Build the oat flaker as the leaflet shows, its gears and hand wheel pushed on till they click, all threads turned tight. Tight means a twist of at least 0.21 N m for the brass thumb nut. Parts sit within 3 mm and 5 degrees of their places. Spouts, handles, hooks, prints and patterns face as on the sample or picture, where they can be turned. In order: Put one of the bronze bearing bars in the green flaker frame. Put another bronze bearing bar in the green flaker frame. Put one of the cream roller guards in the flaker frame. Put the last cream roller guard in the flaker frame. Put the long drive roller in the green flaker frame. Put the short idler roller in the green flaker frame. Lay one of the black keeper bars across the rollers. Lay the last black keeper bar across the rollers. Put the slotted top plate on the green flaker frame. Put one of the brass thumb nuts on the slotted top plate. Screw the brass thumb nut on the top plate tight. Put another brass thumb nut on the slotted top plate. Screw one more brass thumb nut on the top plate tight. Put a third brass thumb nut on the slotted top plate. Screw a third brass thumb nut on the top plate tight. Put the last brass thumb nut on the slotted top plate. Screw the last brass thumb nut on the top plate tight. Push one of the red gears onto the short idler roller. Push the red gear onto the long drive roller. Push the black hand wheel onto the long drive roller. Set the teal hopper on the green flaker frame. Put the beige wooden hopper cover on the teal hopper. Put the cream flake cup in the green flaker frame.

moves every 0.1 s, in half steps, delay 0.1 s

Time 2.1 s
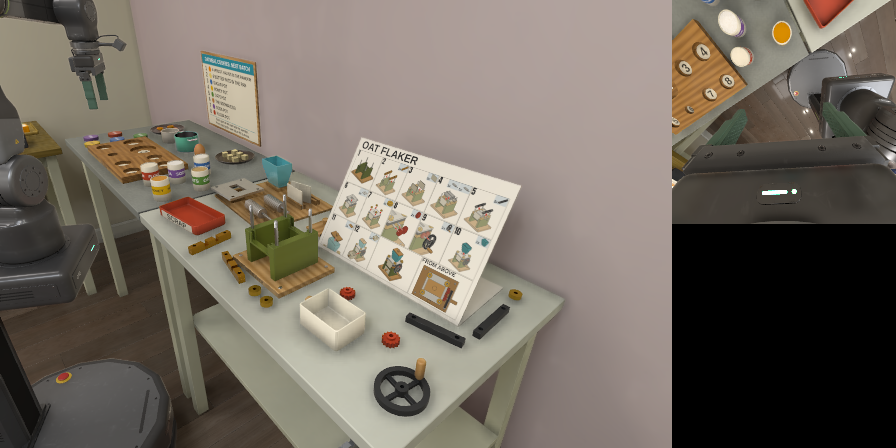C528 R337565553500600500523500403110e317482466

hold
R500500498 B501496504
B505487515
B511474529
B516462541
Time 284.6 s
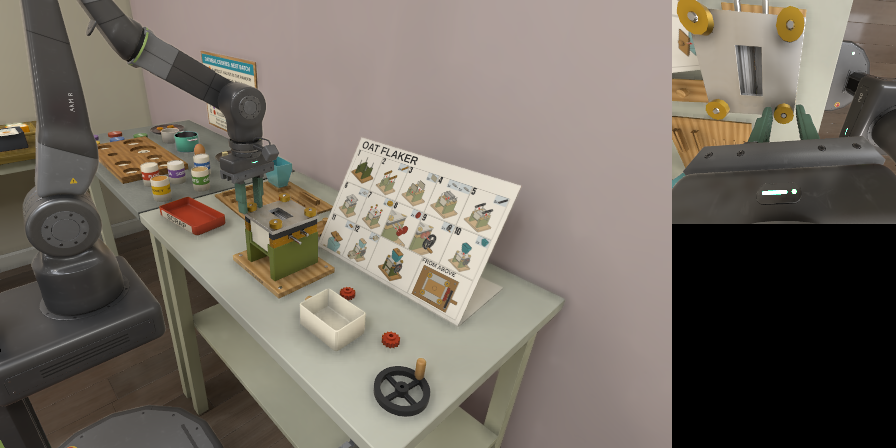C528 R455603466500600500453500412033e389484441

R500498500500384500500
R498500500500384500500
R498500500500382500500
R500500500500382500500
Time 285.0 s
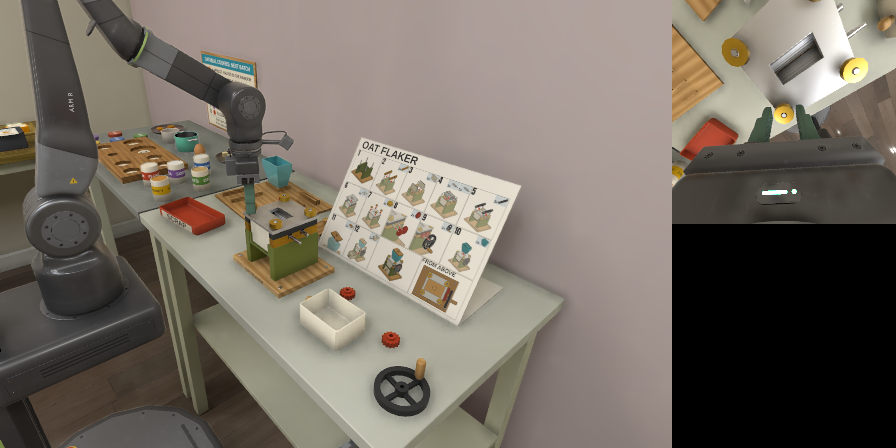C528 R455603466500600500540500408033e389484441

R500498498500384500500
R498498498500384500500
R498500500500382500500
R498500500500382500500
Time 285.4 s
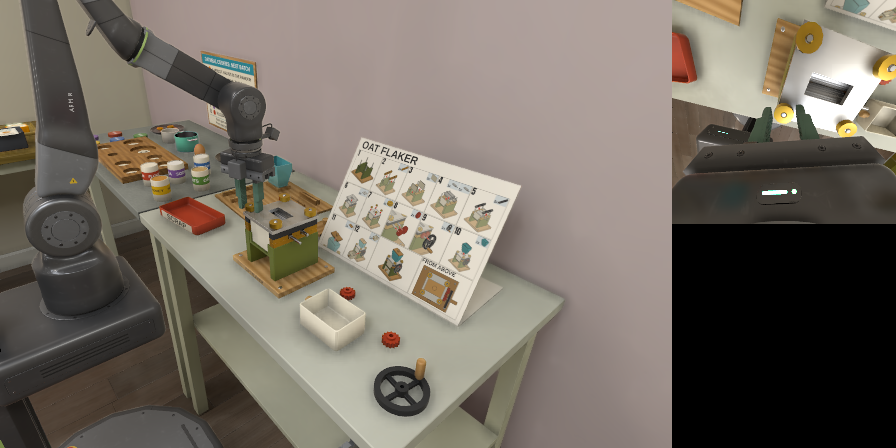C528 R455602466500600500597500474033e389484441

R500500500500382500500
R500498500500384500500
R500500500500384500500
R498500500500382500500
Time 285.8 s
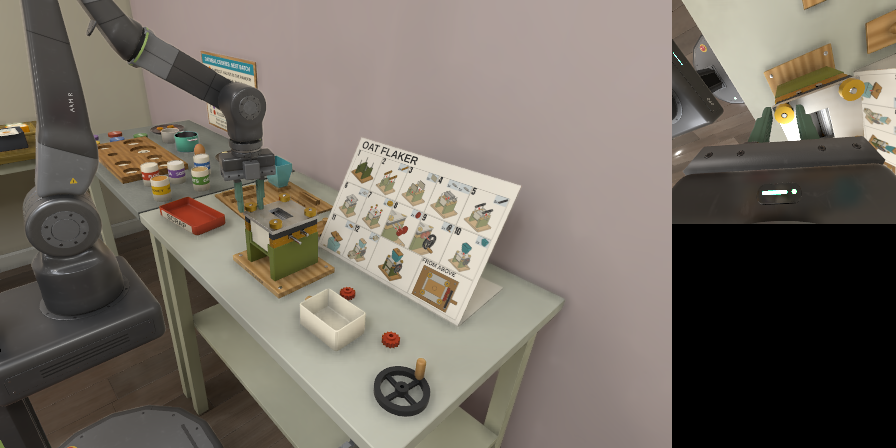C528 R455603466500600500581500559033e389484441

R498500500500382500500
R498498500500384498500
R500498500500384500500
R500500498500390500500
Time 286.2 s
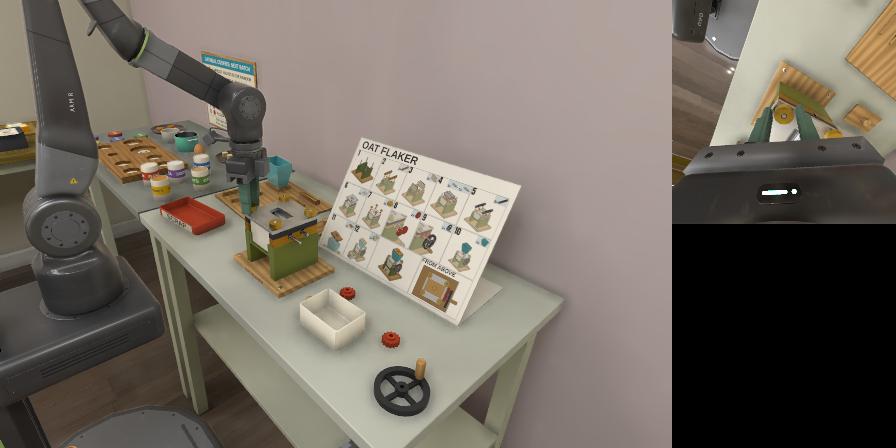C528 R455603466500600500504500600033e389484441

R500500498502432500500
R498498500
R498498500500496500500
hold
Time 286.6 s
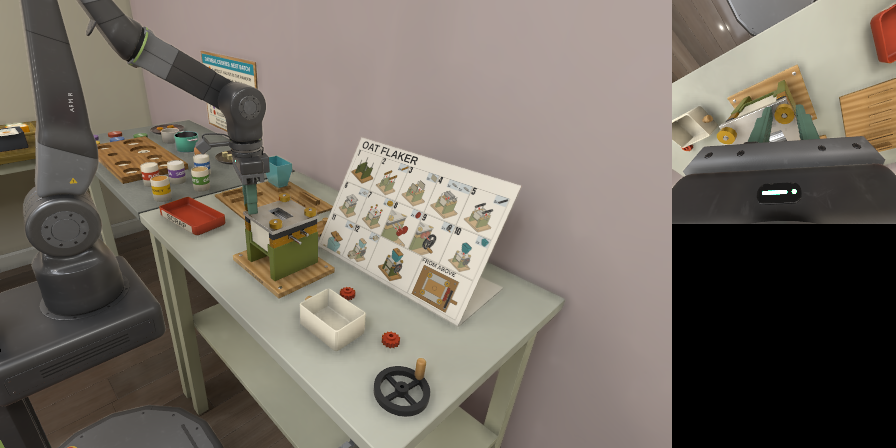C528 R455602466500600500463500593033e389484441

hold
R500500500500552500488
R500500500500600500500
R498500500500616500500
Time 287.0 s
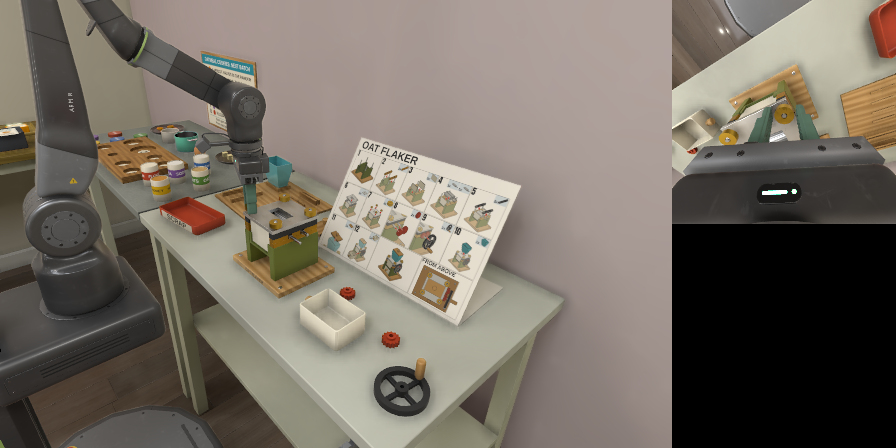C528 R455603466500600500489500599033e389484441

R498500500500618500500
R498500500500618500500
R498500500500616500500
R498500498500616500500
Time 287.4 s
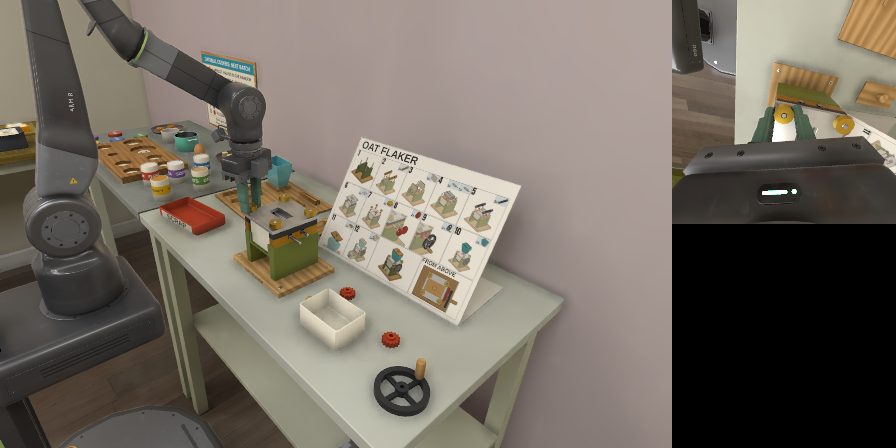C528 R455603466500600500570500571027e389484441

R498500498500618500490
R498500498500618500500
R498500498500618500500
R498500498500618500500
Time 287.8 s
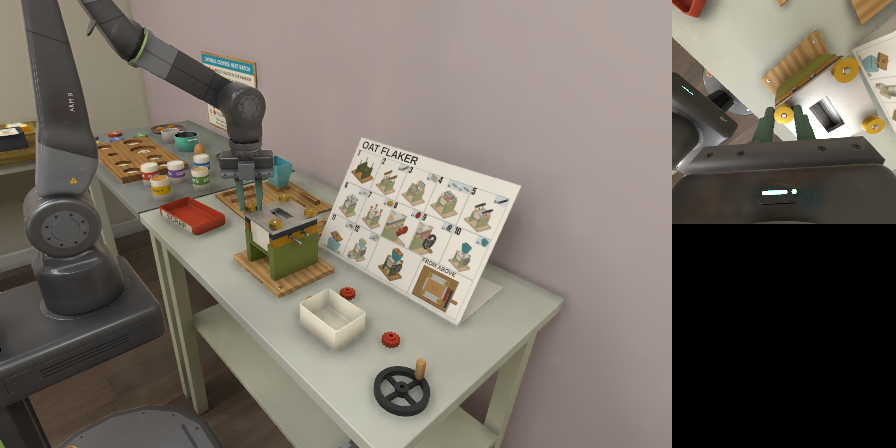C528 R455603466500600500599500489027e389484441

R498500498500616500500
R498500500500616500500
R498500500500618500500
R498500500500618500500
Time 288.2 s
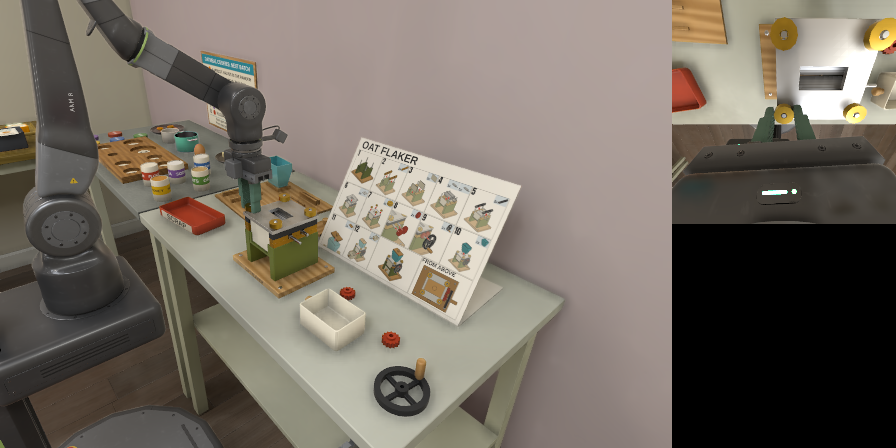C528 R455603466500600500554500416027e389484441

R498500498500616500500
R498500498500616500500
R498500500500618500500
R498500500500618500500
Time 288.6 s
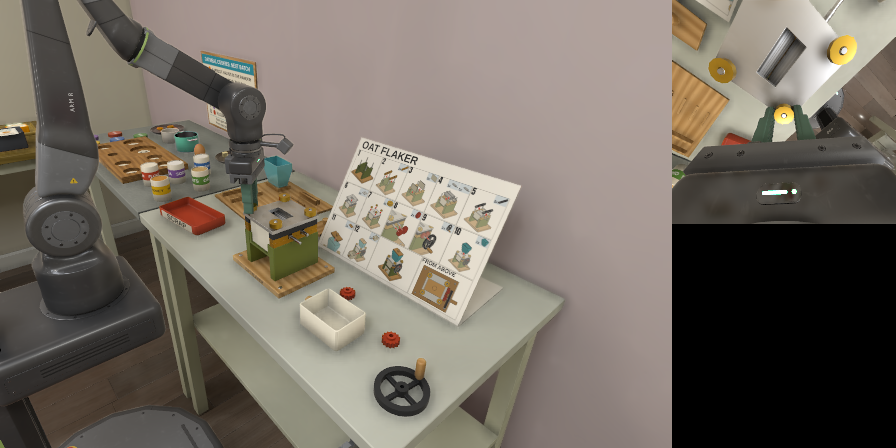C528 R455603466500600500468500405027e389484441

R498500500500618500500
R498500500500618500500
R498500500500618500500
R498500500500616500500
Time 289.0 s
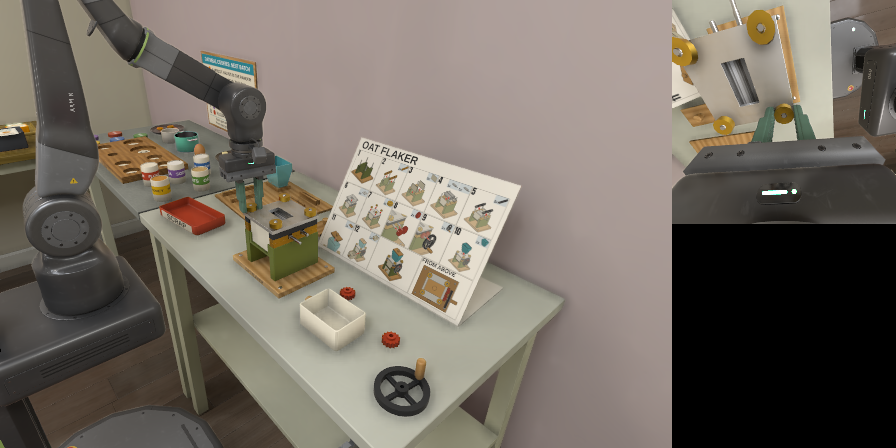C528 R455603466500600500406500466027e389484441

R498500500500616500500
R498500500500618500500
R498500500500602500510
R498500500500518500507
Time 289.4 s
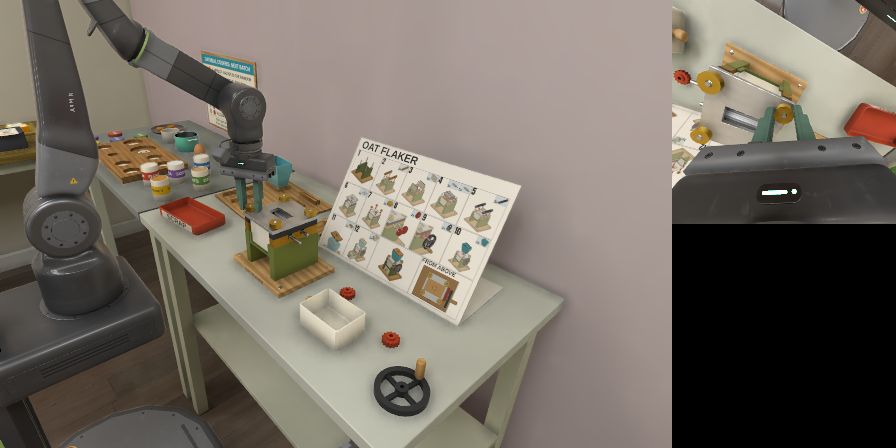C528 R455603466500600500414500551027e389484441

R498500500500428500500
R498500500500390500500
R500498500500384500500
R500498500500382500500
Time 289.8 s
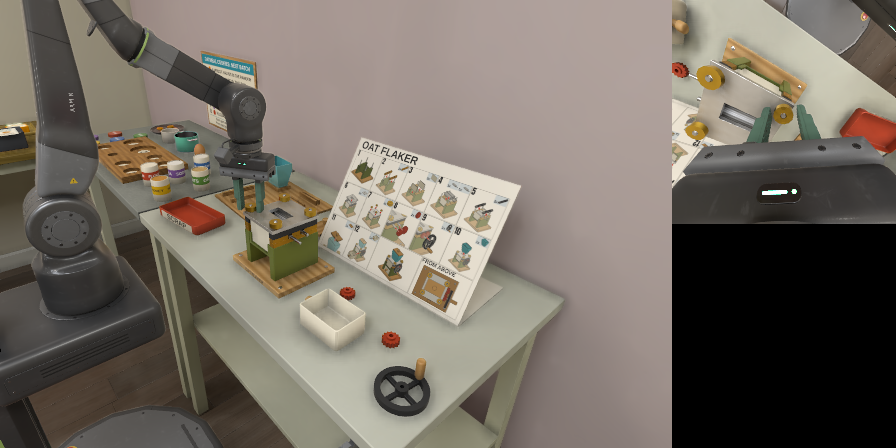C528 R455603466500600500400500504034e389484441

R500500498500382500500
R498500498500384500500
R498498500500384500500
R500498500500382500500
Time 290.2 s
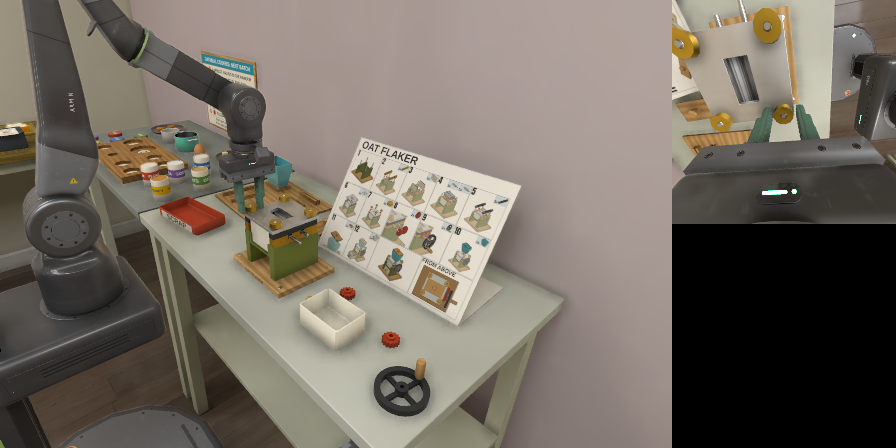C528 R455603466500600500435500424034e389484441

R500500500500382500500
R498500500500382500500
R498500500500384500500
R500500500500384500500
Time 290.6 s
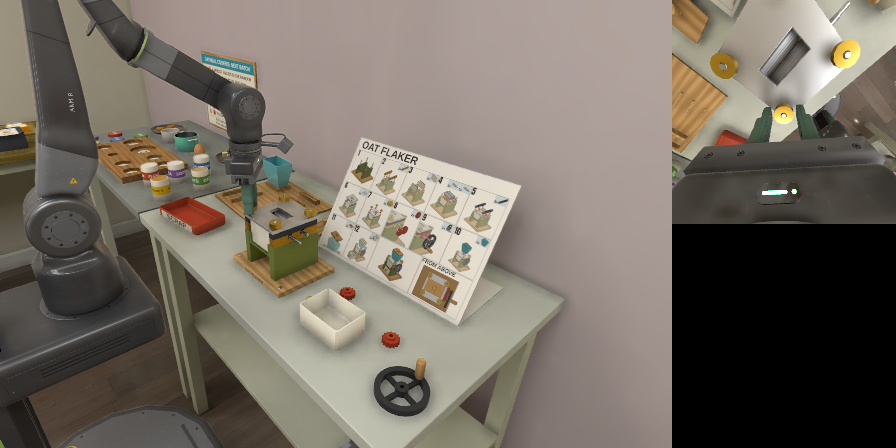C528 R455603466500600500519500402034e389484441

R500500500500382500500
R498498500500382500500
R498498500500384500500
R500500500500384500500
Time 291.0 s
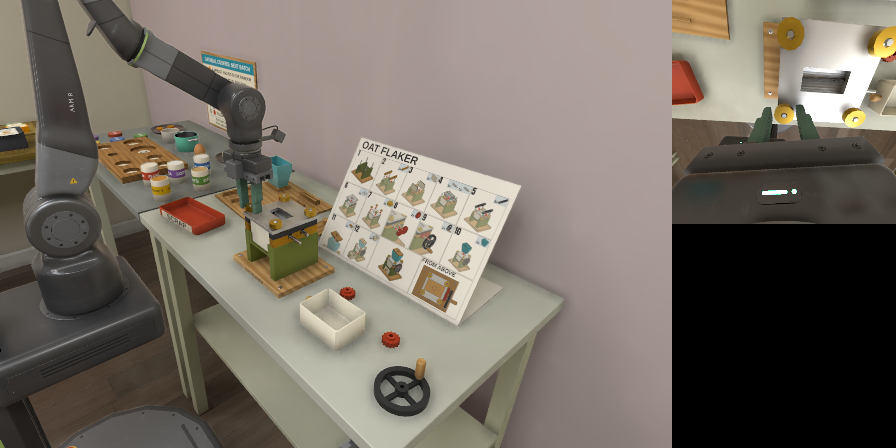C528 R455603466500600500589500453034e389484441

R500500500500382500500
R498500498500382500500
R498498498500382500500
R500498500500384498500
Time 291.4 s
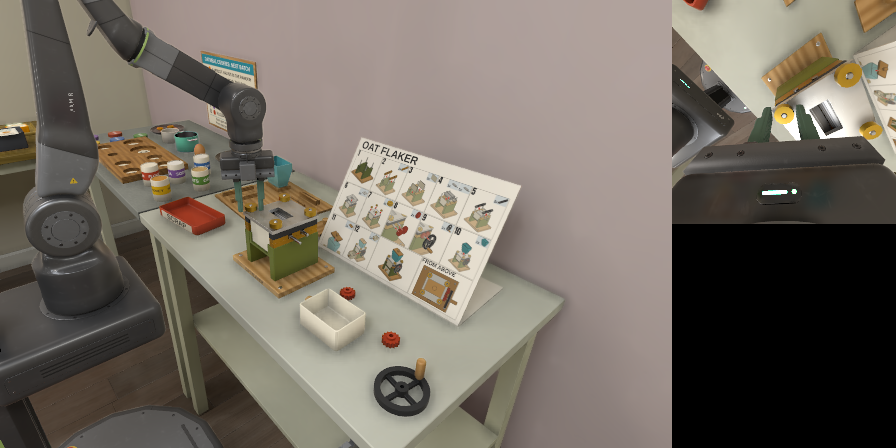C528 R455603466499600500592500540034e389484441

R500500500500384498500
R498500500500382500500
R498500500500382500500
R500500500500384500500
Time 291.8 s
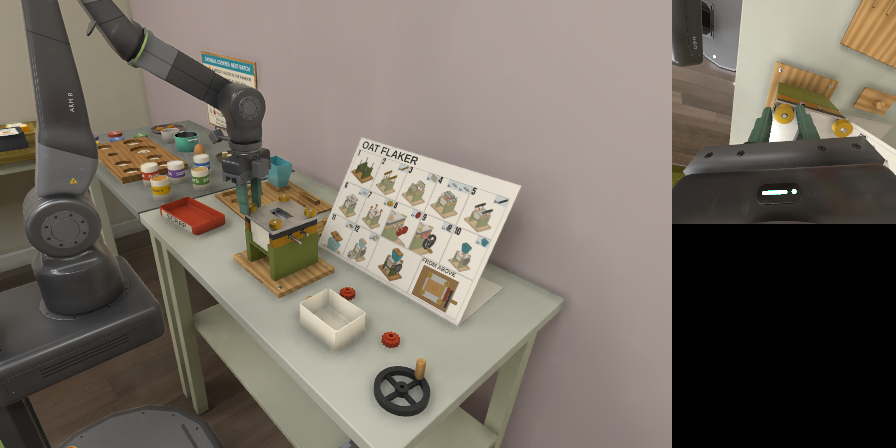C528 R455603466500600500526500597034e389484441

R500500500500400500487
R498498500500482500500
R498498500500570500500
R498500500500610500500
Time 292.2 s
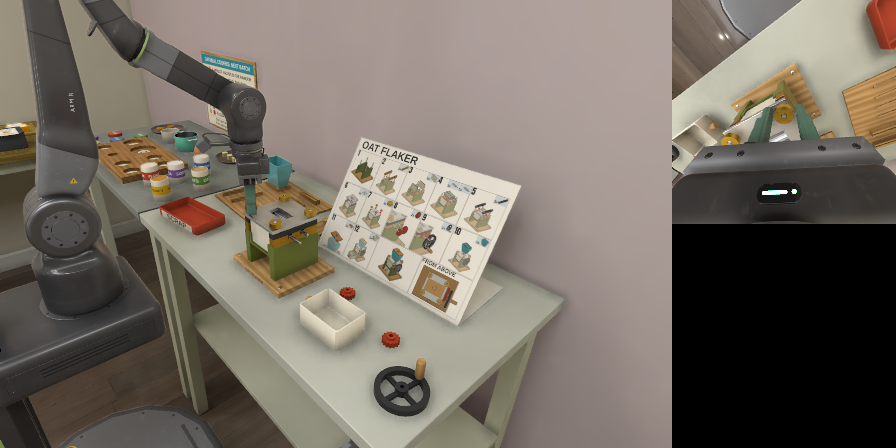C528 R455603466500600500489500599034e389484441

R500500500500616500500
R500500498500618500500
R500500498500618500500
R500500498500618500490
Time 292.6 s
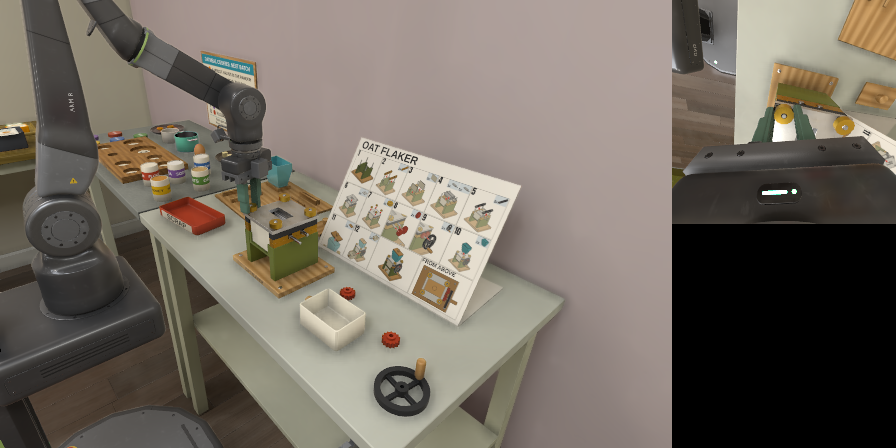C528 R455603466500600500570500571027e389484441

R498500498500618500500
R498500498500616500500
R498500498500616500500
R498500498500618500500
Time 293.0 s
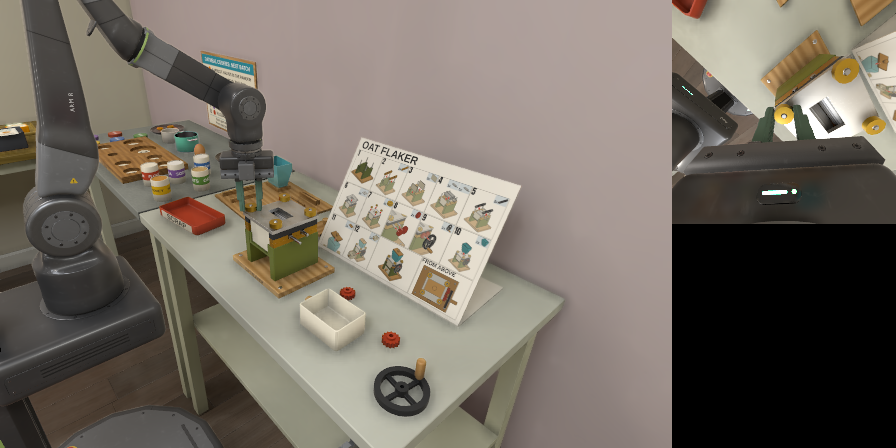C528 R455603466500600500599500490026e389484441

R498500498500618500500
R498500498500616500500
R496500498500616500500
R496500498500618500500
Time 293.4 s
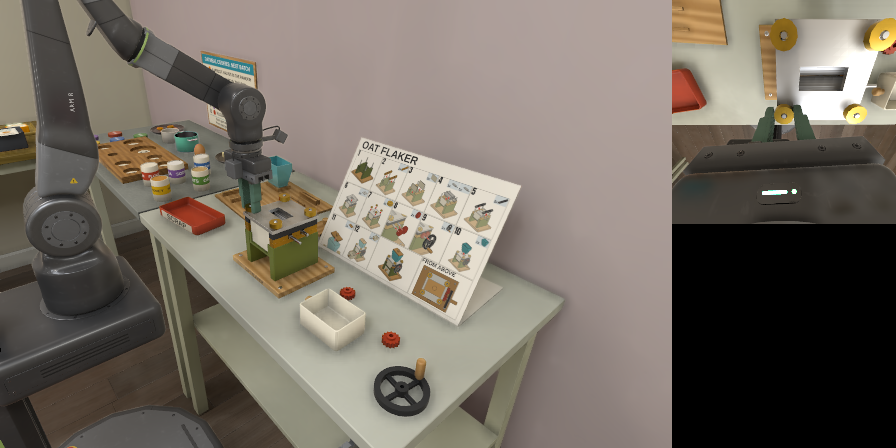C528 R455603466500600500554500416026e389484441

R496500498500618502500
R496500498500618502500
R496500500500618500500
R496500500500616500500
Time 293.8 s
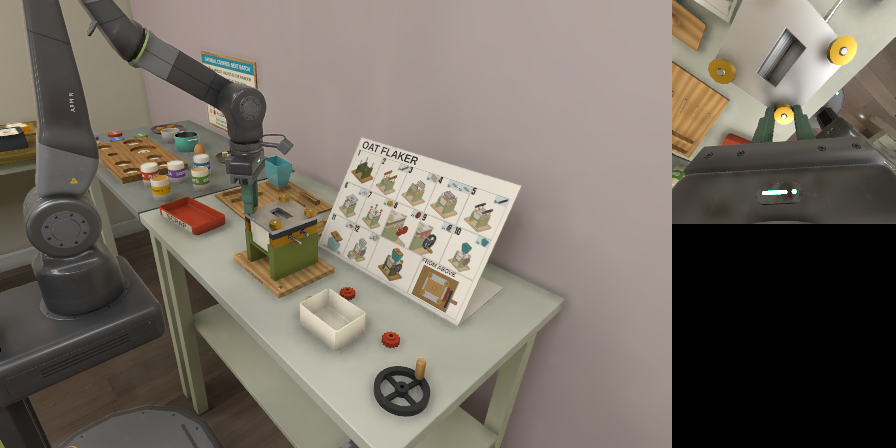C528 R455603466500600500468500405026e389484441

R496500500500616500500
R496500500500618500500
R498498500502618500500
R498498500502618500500
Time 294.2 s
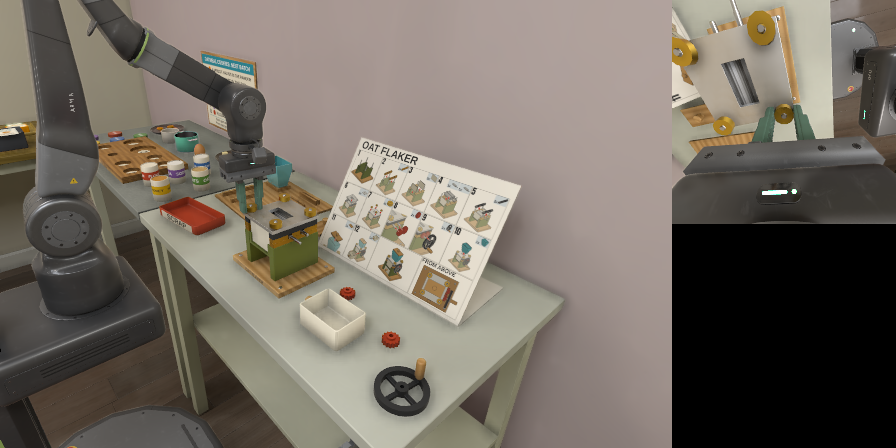C528 R455603466500600500406500466026e389484441

R498498500500618500500
R498498500500616500500
R498498500500608500500
R498498500500568500500
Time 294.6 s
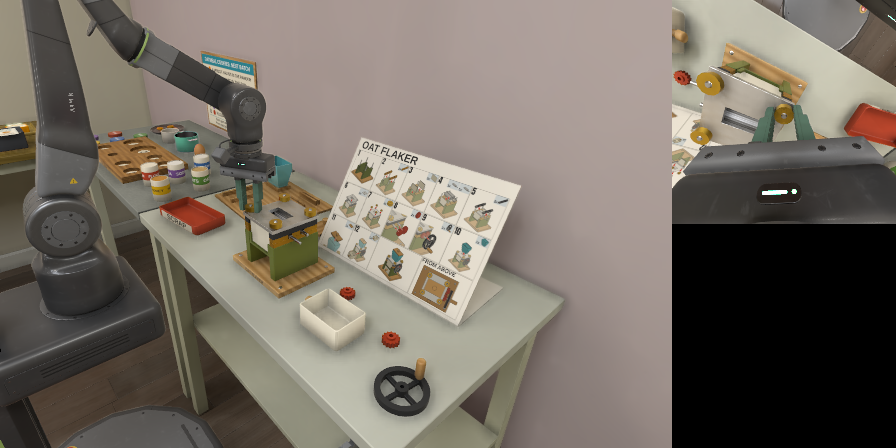C528 R455603466500600500414500551026e389484441

R498498500500524500500
hold
hold
R500498500500452500510
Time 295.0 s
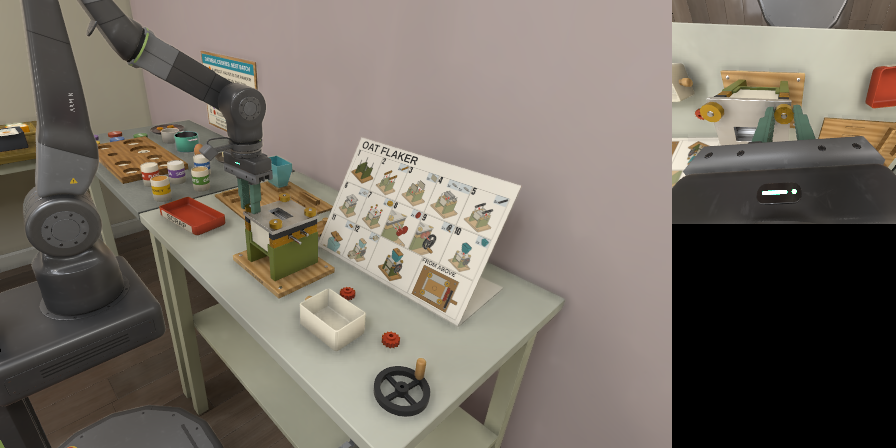C528 R455603466500600500426500568026e389484441

R500498500500404500507
R498498500500388500500
R498498500500388500500
R498498500500388500500
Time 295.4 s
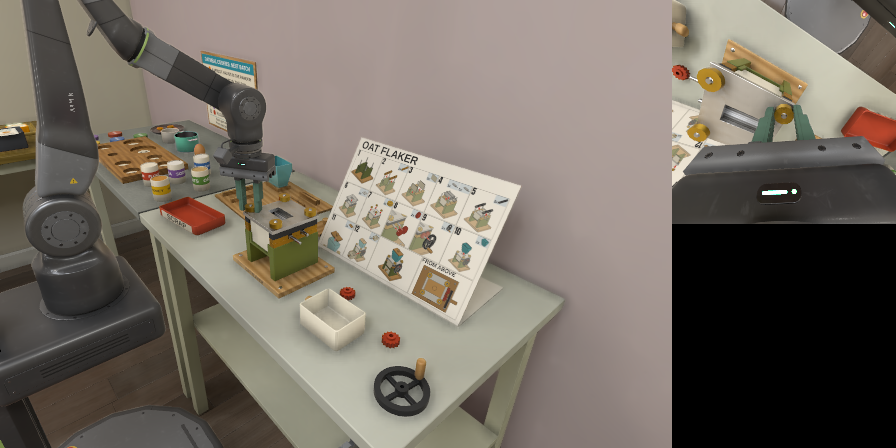C528 R455603466500600500400500506034e389484441

R498500500500388500500
R500500500500388500500
R500500500500388500500
R500500500500388500500
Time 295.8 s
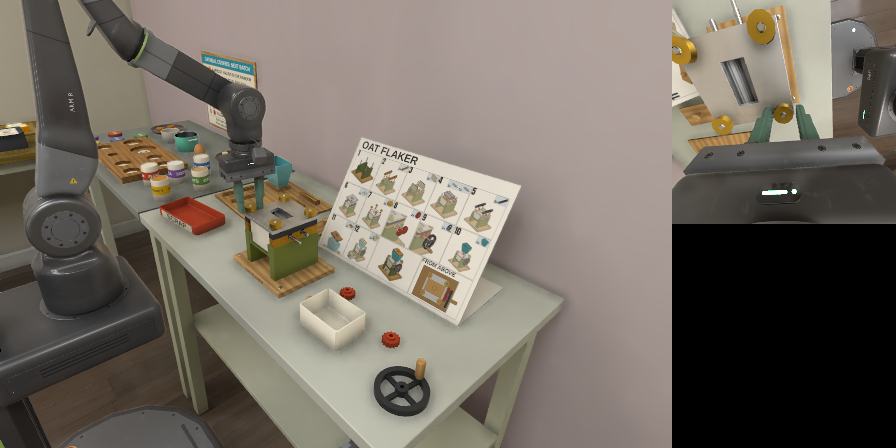C528 R455603466500600500430500429033e389484441

R498500500500388500500
R498498500500388500500
R498498500500388500500
R500500500500388500500
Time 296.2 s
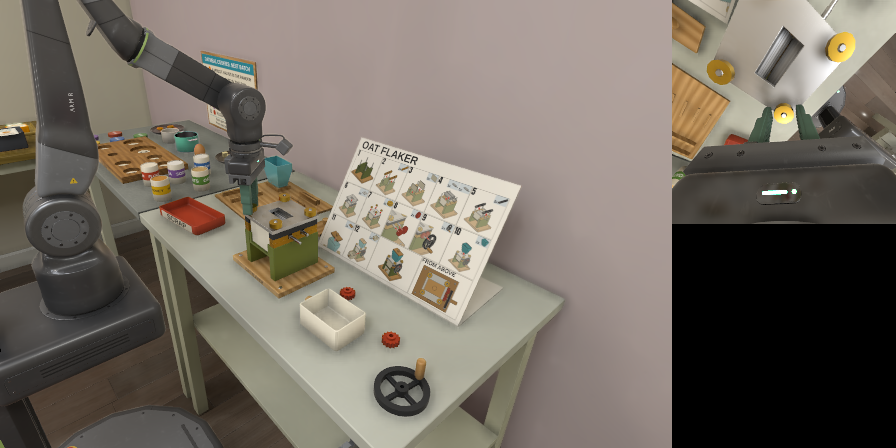C528 R455603466500600500508500400033e389484441

R500500500500388500500
R500500500500388500500
R498500498500388500500
R498498498500388500500
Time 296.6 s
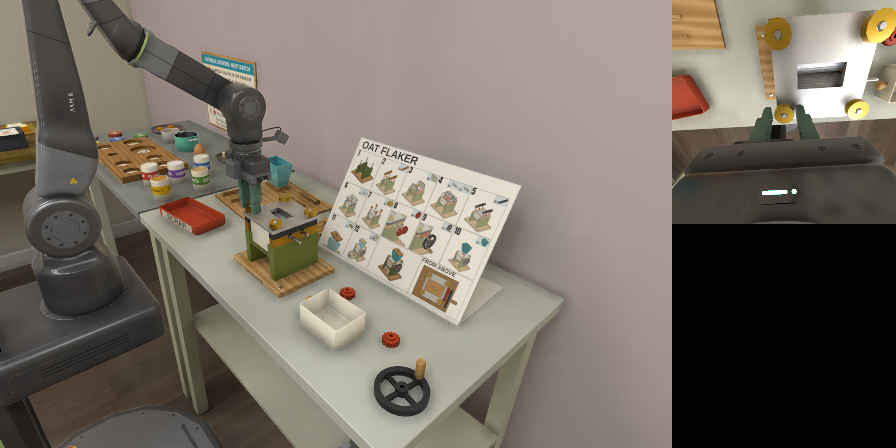C528 R455603466500600500581500441033e389484441

R498498500500388500500
R500500500500388500500
R500500500500388500500
R500500500500388500500
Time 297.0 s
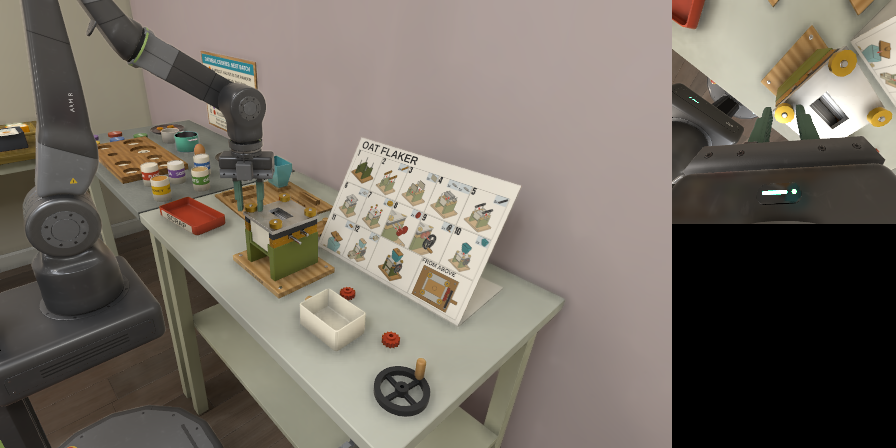C528 R455603466500600500597500523033e390484441

R498498500500388498500
R498498500500388498500
R498500500500404500488
R500500500500484500500
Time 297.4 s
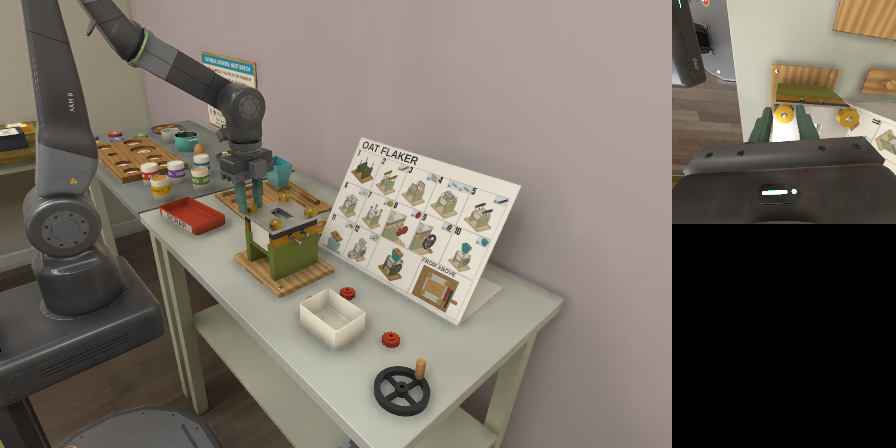C528 R455603466500600500548500588033e389484441

R500500500500570500500
R498498498500608500500
R498500498500606500500
R498500498500566500500
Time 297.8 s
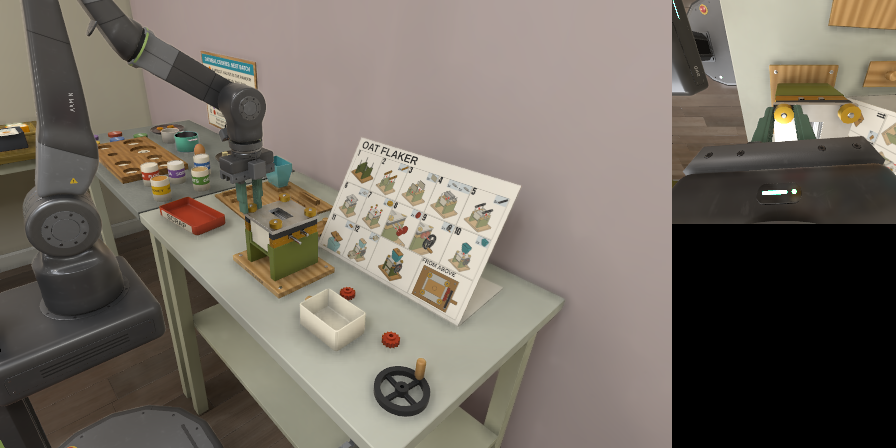C528 R455603466500600500583500555027e389484441

hold
R498498498500502500490
hold
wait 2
R498498498500528500500
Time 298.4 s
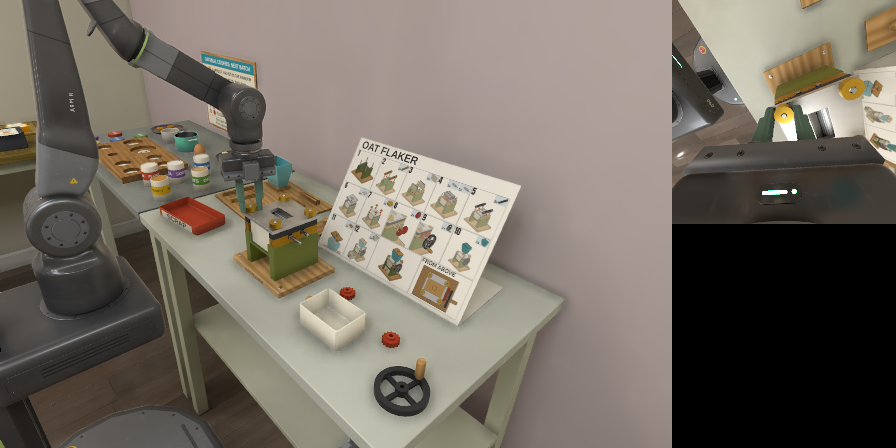C528 R455603466500600500592500538027e389484441

R498498498500554500500
R498498498500564500500
R498498498500564500500
R498498498500564500500
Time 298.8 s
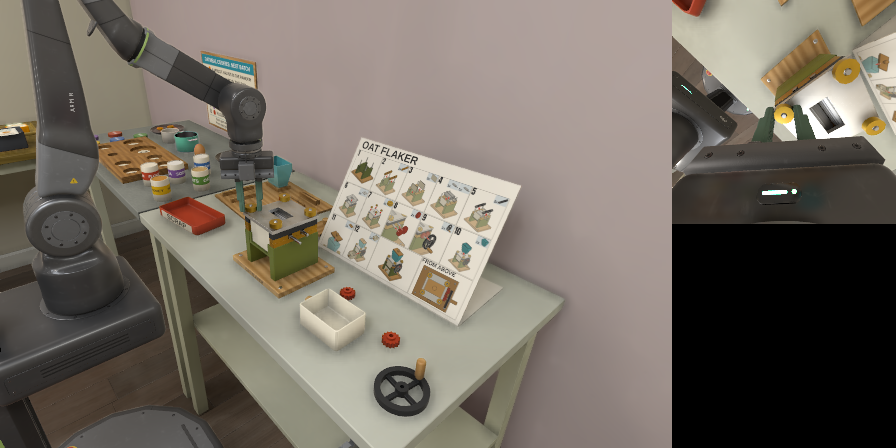C528 R455603466500600500600500500027e389484441

R498498498500564500500
R498498498500566500500
R498498498500566500500
R498498498500564500500
